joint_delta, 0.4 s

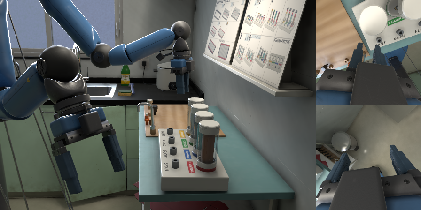R joints 42 -5 126 0 -94 1, 377 -486 202, 34 -32 -88, -68 -73 0, 94. L joints -10 33 82 1 -110 -24, 624 111 225, 8 -3 -100, -57 -82 -2, 27. Torso joints 824. Base. Camera 455 -972 486, 6 96 -28, 100 -6 2

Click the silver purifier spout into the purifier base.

L531370694499498621500 B500500500
